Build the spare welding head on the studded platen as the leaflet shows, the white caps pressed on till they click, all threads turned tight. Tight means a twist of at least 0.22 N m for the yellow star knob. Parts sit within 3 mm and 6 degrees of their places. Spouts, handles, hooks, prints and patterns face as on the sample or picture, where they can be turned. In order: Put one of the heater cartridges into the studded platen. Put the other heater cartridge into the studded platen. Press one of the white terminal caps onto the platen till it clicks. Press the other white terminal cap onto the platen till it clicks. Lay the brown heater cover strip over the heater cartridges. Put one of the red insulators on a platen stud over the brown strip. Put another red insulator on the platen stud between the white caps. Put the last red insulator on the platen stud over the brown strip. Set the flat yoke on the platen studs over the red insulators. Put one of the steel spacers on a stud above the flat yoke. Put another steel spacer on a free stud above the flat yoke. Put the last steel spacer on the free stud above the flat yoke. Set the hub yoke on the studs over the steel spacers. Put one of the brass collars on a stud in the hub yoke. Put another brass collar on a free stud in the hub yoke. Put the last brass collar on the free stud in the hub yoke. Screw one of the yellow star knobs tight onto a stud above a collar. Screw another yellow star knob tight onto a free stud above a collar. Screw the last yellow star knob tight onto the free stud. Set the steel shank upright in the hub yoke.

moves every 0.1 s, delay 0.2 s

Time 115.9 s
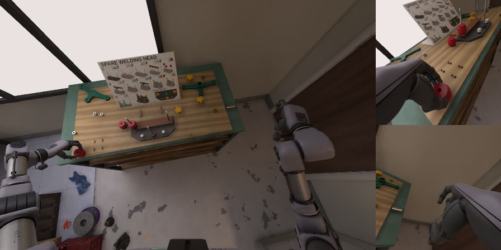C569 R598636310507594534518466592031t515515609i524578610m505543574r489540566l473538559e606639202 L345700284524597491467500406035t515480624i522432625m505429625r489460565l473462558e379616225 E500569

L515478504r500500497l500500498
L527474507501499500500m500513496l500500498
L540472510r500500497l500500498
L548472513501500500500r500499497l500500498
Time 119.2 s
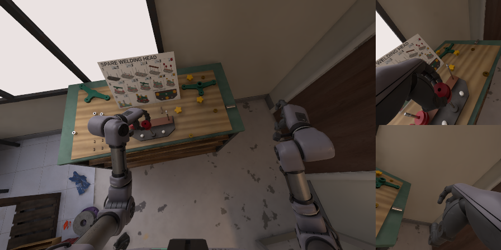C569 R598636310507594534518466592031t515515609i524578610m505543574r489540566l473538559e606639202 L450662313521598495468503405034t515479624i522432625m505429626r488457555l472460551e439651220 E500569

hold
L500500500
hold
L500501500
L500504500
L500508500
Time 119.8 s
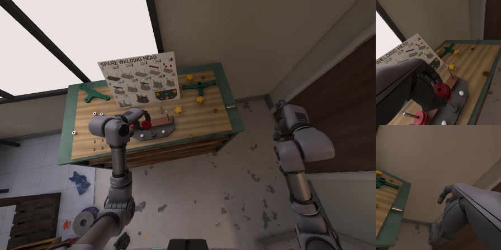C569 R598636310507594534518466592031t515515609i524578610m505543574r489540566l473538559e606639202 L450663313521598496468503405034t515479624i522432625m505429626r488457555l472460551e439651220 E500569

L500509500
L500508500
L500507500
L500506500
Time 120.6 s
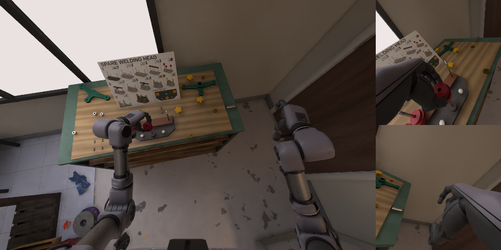C569 R598636310507594534518466592031t515515609i524578610m505543574r489540566l473538559e606639202 L450668313521598496468503405034t515479624i522432625m505429626r488457555l472460551e440651218 E500569

hold
L500510500
L500522500
L501532500
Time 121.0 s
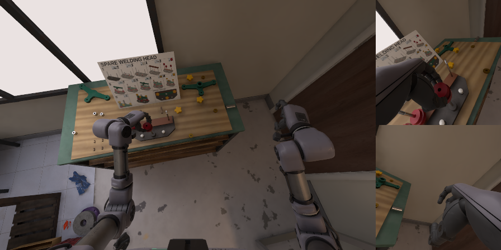C569 R598636310507594534518466592031t515515609i524578610m505543574r489540566l473538559e606639202 L450670313521598496468503405034t515479624i522433625m505430626r488457555l472460551e440651218 E500569

L500536500
L500537500
L500535500
L500525500
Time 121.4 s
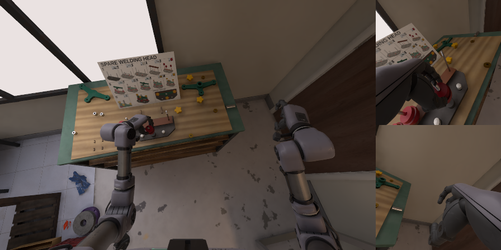C569 R598636310507594534518466592031t515515609i524578610m505543574r489540566l473538559e606639202 L450684313521598495468502405034t515479624i522433625m505430625r488457555l472460551e441652214 E500569

L500515500
L500507500
hold
hold
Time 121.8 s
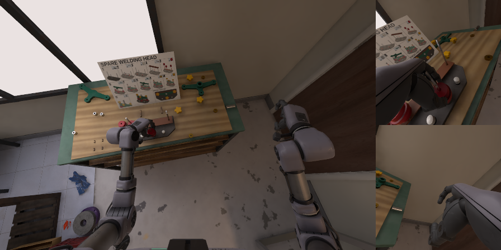C569 R598636310507594534518466592031t515515609i524578610m505543574r489540566l473538559e606639202 L450691313521598496467503405034t515479624i522433625m505430625r488457555l472460551e441652213 E500569

Lt502483497i499508498m500511496
Lt501494500i500503500m500504499
Lt500501500i500499500m500499500
L500499500
L500494500i500499500m500498500
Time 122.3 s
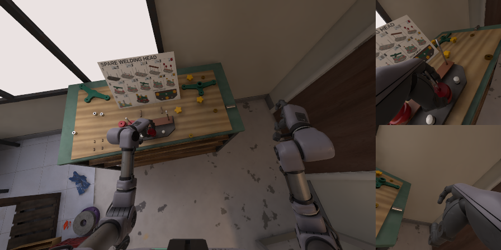C569 R598636310507594534518466592031t515515609i524578610m505543574r489540566l473538559e606639202 L450691313521598496468503405035t515481625i522432625m505430626r488457555l472460551e441652213 E500569

L499487501t500501500i500499500
L494474502t500503500i500497500m500497500
L486464505t500502500i500498500r500501501l500500501
L474460508t500504500i501494500m500495500r500501505l500501504
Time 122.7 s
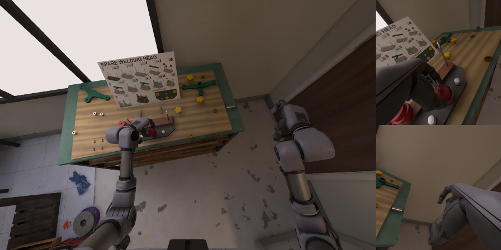C569 R598636310507594534518466592031t515515609i524578610m505543574r489540566l473538559e606639202 L449686313521598496468503405039t515482624i523430625m505427626r488457555l472460551e440652214 E500569

L465462511499500499500t500505500i501492500m500493500r500503506l501502505
L457467513t500503500i501492500r500503507l501502506
L452473515499500499500r500501505l500501505
L449481515499500499500r500500504
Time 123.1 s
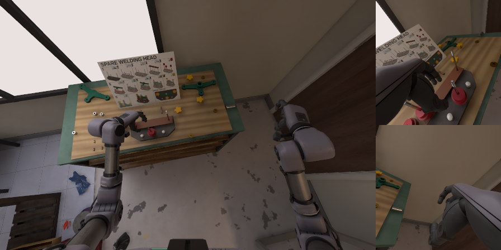C569 R598636310507594534518466592031t515515609i524578610m505543574r489540566l473538559e606639202 L436671317521598495468502405051t515487624i523422625m505420626r489460561l473462556e422648220 E500569

L449488516499500499500
L449500516499500499500r500500502l500500501
L450511516499500499500
L455525514499500499500
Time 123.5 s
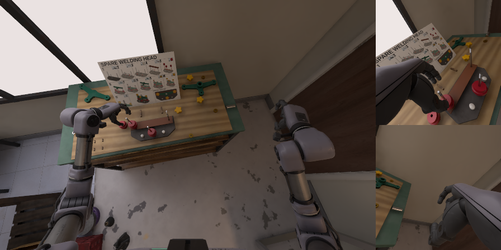C569 R598636310507594534518466592031t515515609i524578610m505543574r489540566l473538559e606639202 L416666323523597493467501406053t515487624i524420625m505419626r489460565l473462559e403637225 E500569

L463536511
L475546508500500500500
L484550505500500500500
L493544502
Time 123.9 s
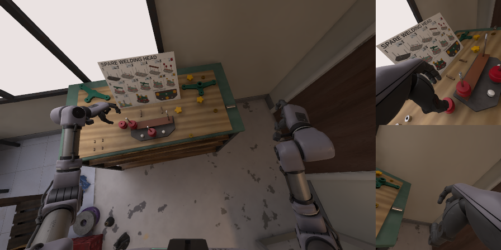C569 R598636310507594534518466592031t515515609i524578610m505543574r489540566l473538559e606639202 L400679328524597492467500406053t515487624i524420625m505419626r489460566l473462559e400633232 E500569

L498534500
L500520500
hold
hold
